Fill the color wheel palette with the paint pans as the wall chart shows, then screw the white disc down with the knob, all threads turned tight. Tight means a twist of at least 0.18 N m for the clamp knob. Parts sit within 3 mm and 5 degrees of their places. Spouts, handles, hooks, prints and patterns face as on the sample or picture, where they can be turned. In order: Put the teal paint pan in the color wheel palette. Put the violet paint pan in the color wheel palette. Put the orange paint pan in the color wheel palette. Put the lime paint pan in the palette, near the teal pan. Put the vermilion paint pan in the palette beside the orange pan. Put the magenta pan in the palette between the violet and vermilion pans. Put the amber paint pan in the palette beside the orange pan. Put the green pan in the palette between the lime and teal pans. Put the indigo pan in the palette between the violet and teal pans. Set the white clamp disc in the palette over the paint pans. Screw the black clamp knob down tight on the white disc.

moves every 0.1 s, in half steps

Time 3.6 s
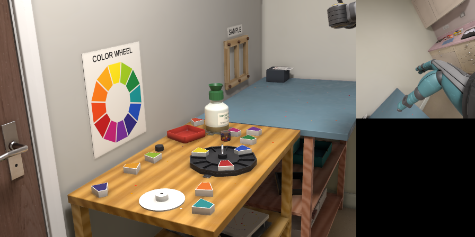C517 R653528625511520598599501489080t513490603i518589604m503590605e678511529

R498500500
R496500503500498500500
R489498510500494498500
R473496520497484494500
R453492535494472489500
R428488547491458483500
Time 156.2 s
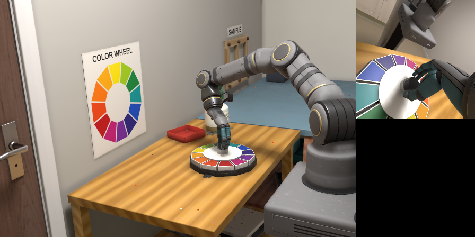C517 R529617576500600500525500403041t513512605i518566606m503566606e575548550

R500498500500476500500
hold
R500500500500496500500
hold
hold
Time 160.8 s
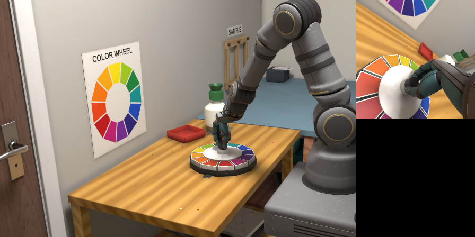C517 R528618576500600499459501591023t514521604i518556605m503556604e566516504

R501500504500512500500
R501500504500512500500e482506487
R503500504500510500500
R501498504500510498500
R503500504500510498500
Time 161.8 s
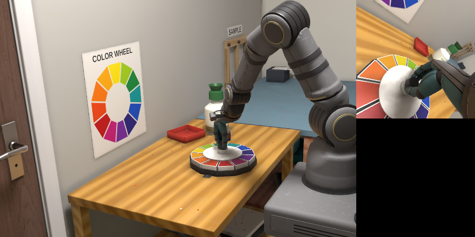C517 R528618576499600499476501597023t512521604i518556605m503556604e557519496

R505500505500608498500
R505498505502632498500e351662399
R505496503504644497500
R505498503504650497500
R506498501502654498500t503530489i499484495
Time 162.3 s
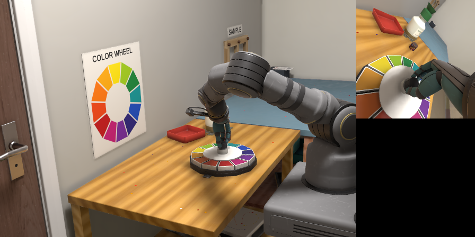C517 R528617576499600499556501583023t511520604i518556605m503557604e532546481

R508500501500654498500
R508500499500654498500
R508500499497654496500
R508500497497646496500
R506500497496628499500
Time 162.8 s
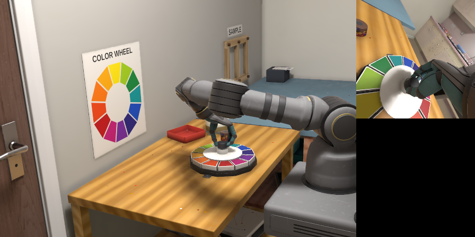C517 R529617577499600502600501493023t511521604i518556605m503558605e525561500

R506500497496602499500
R504498497496574501500e519498570
R504498497498550500500t505529489i499483494
R504498497498528500500
hold
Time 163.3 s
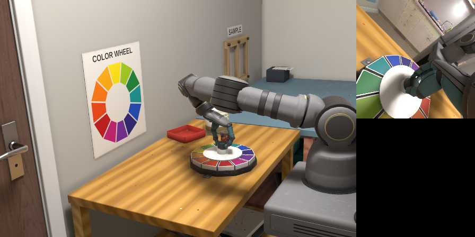C517 R529618576500600501583500445023t513521604i518556605m503557605e528561514

hold
hold
hold
R502498500498498500500t501517495i499490497m500495498
R502500500498494500500t500502500i500499500m500499500
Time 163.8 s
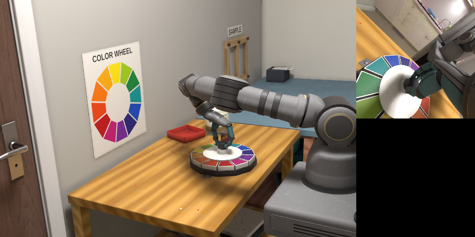C517 R529618576500600500582500443024t513521605i518557605m503557605e528561514

R502500500500486500500t500499500i500501500m500501500
R502500500500472500500t500499500i500502500m500502500
R502500500500450500500t500499500i500502500m500503500
R500500500500426500500t500499500i500503500m500503500
R500500500500398500500t499493499i500507500m500508500
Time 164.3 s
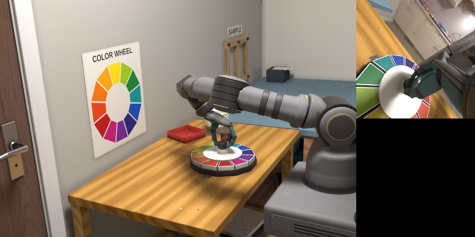C517 R529618576500600501595500470030t514517605i518560606m503560605e527560509

R500498502500376500500t498492499m500506500
R500498502500360500500e504458378
R498498502500352498500t499499500
R498498500500348498500
R498498500502348498500
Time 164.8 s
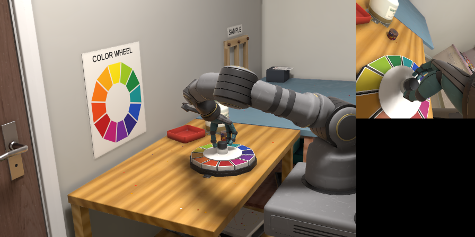C517 R529617577499600499580501560042t513511604i518566605m503566605e528551488

R500500500502348498500
R500502500502350498500t500501500
R500504498502356500500
R499504496500362500500
R496498499502386502500
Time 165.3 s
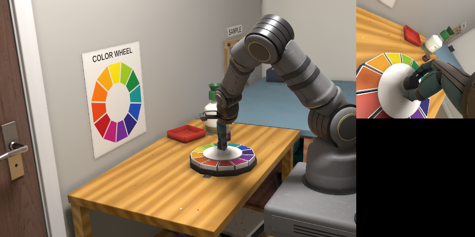C517 R529619576501600497493503600041t513512604i518566605m503566605e548525490

R494492501505418503500
R492488503505444503500
R496492501502458502500
R498494502500464502500
R500496502500466502500
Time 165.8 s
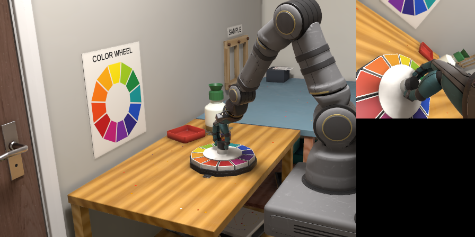C517 R529618576500600499456501590041t513512604i518566605m503566605e567516505

R498496502500468502500
R498496500500466500500
R498498500500466500500
R498496500500464500500
R498496500500460502500
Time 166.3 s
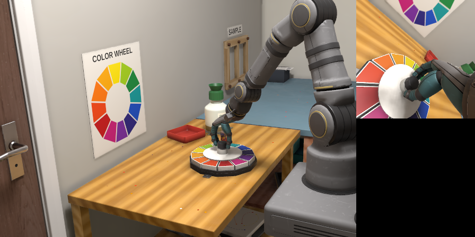C517 R529618576501600500436501577041t513512604i518566605m503566605e579515513

R498496500498456502500e570512550
R496496503500452502500
R496496501500452502500
R496496501500450502500e555522540
R498496500498432502500
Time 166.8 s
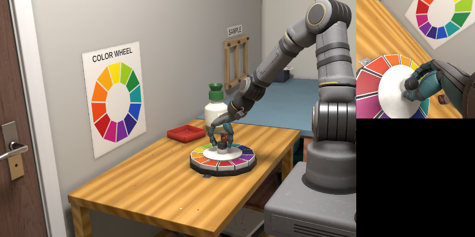C517 R528618576501600500415501552041t513512604i518566605m503566605e592518522

R498498500498402502500
R500498500500374502500
R502498502500360502500
R504500501500354502500
R506502499500352500500
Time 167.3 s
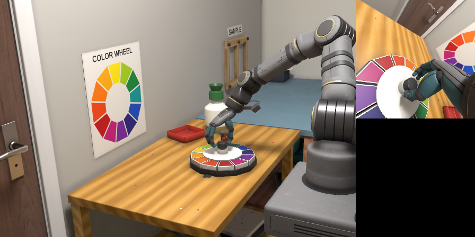C517 R528617576500600500405500469041t513512604i518566605m503566605e603531538

R506502499500350500500
R506502499500350498500
R506502499500350498500
R504500499500350498500
R502500500498362498500
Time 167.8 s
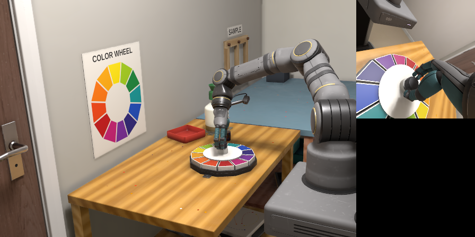C517 R529618576499600501478501402041t513512604i518566605m503566605e590548551

R502498500500380498500
R500498498500406498500
R500498498500432498500
R500498500500456498500
R500498500
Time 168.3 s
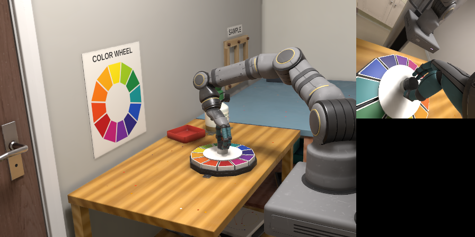C517 R529618576500600500531500405041t513512604i518566605m503566605e578553553

hold
hold
hold
Rt500501500i500499500
R500500500500502500500t500506500i500493500m500494500
R500500500500506500500t500512500i500488500m500489500
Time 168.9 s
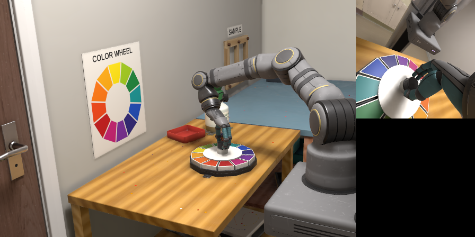C517 R529617576500600500535500406035t513515604i518562606m503563605e577553553

R500500500500512500500t500512500i500488500m500489500
R500500500500522500500t500504500i500494499m500496500
R500500498500542500500t500501499i500497499
R498500498500566500500t501512497i499491497m501497499
R498500498500596500500t503524493i499484495m501493498
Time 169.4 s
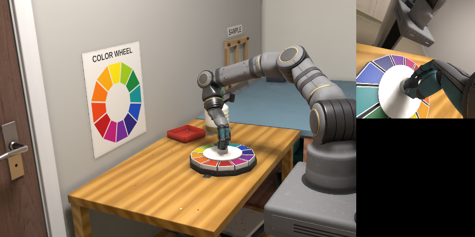C517 R529618576500600501509501400025t512519604i518556605m503557605e580552553

R498498498500622500500t504531489i499479493m501491497
R496498499500640500500
R496498501498648500500t503530489m500491497
R496498501498650500500
R496498503498650502500
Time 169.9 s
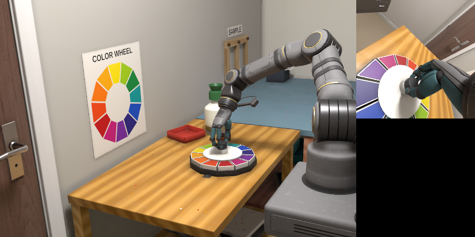C517 R529618575501600500424501435023t513519605i520554606m504555605e597541547

R496498503500652502500
R496500503500652500500
R498500502500652500500t504531488
R499500504500646500500
R501500504502620500500
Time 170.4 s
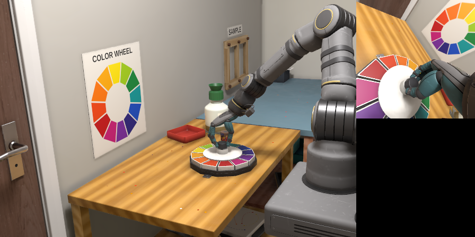C517 R528618576501600499405501531022t512519605i520554606m503555605e599523530

R501500504502588500500
R501500504502564500500
R500500502500552500500
R500500502500548500500
R500500502500546500500
